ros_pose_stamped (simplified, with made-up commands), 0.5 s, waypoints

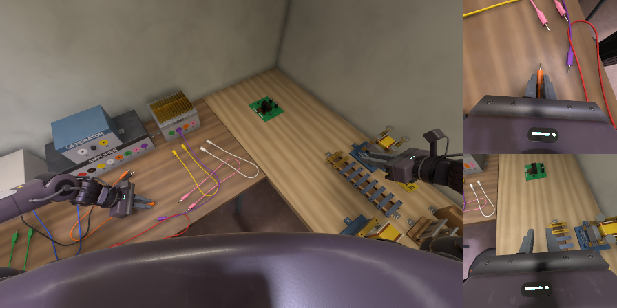R 384 -455 988, 65 30 -70, 42 -91 0, 24. L 337 303 796, 6 -51 -86, -99 -12 0, 12. Base. Camera 122 -4 1476, 53 -3 -85, -6 -100 0
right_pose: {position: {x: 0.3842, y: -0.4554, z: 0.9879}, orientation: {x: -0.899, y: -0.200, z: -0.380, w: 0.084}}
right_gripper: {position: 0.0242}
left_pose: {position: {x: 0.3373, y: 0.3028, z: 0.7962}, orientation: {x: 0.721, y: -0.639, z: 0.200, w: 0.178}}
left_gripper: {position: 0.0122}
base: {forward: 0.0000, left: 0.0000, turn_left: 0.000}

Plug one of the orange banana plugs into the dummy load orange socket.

right_pose: {position: {x: 0.3842, y: -0.4553, z: 0.9879}, orientation: {x: -0.899, y: -0.200, z: -0.380, w: 0.084}}
left_pose: {position: {x: 0.3436, y: 0.2945, z: 0.8285}, orientation: {x: 0.721, y: -0.639, z: 0.200, w: 0.178}}
left_gripper: {position: 0.0002}
base: {forward: 0.0000, left: 0.0001, turn_left: 0.000}
